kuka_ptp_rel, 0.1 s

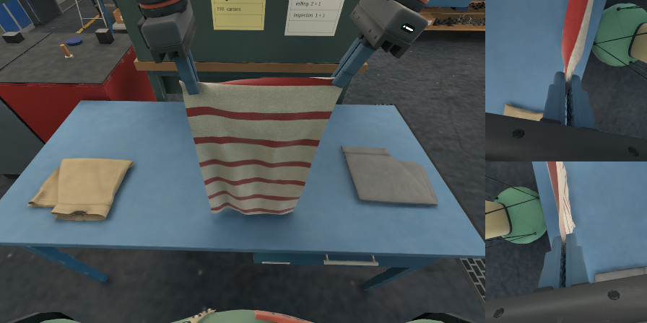R joints 128 62 -105 136 121 -72 -19, 503 -171 1309, 1 34 -94, 100 -1 0, 3. L joints 102 47 -77 134 110 -91 0, 505 89 1294, 1 -14 -99, -100 1 -1, 4. Torso joints 766. Base. Head 0 50. Camera 139 -1 1520, 64 0 -77, 0 -100 0

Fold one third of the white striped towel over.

R: PTP_REL {A1 -0.64, A2 -0.17, A3 -0.25, A4 -0.36, A5 -0.63, A6 0.28, A7 -0.31}
R: GRIP(0.0)
L: PTP_REL {A1 -0.54, A2 -0.03, A3 -0.34, A4 -0.47, A5 -0.77, A6 0.09, A7 -0.58}
L: GRIP(0.0)
